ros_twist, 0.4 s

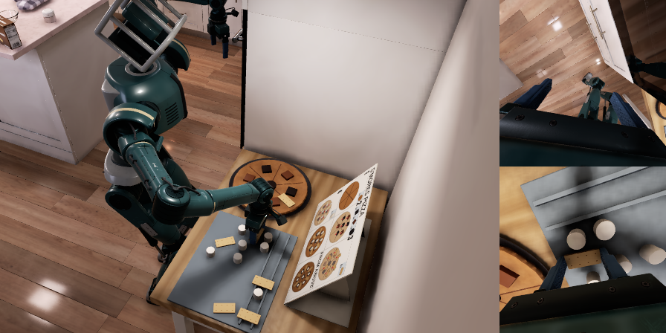R 446 -318 25, -1 -1 -100, -35 -94 1, 62. L 221 444 264, 1 0 -100, 52 -85 0, 110. Base. Camera 459 -1181 1176, -4 71 -70, 100 8 3

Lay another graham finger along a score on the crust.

right_twist: {linear: {x: 0.022, y: 0.042, z: 0.071}, angular: {x: 0.00, y: 0.00, z: -0.17}}
right_gripper: {position: 0.061}
left_twist: {linear: {x: 0.000, y: 0.000, z: 0.000}, angular: {x: 0.00, y: 0.00, z: 0.00}}
left_gripper: {position: 0.110}
cmd_vel: {linear: {x: 0.000, y: 0.000}, angular: {z: 0.000}}
